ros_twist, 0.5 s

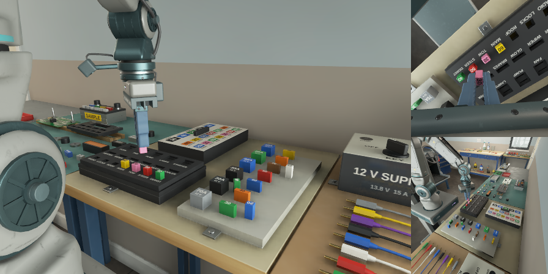R 362 117 107, 0 -1 -100, 55 84 -1, 11. Base. Camera -12 -294 275, 79 54 -29, 57 -82 0

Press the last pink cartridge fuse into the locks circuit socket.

twist: {linear: {x: -0.007, y: 0.156, z: -0.028}, angular: {x: -0.01, y: 0.00, z: -1.10}}
gripper: {position: 0.000}
cmd_vel: {linear: {x: 0.000, y: 0.000}, angular: {z: 0.000}}
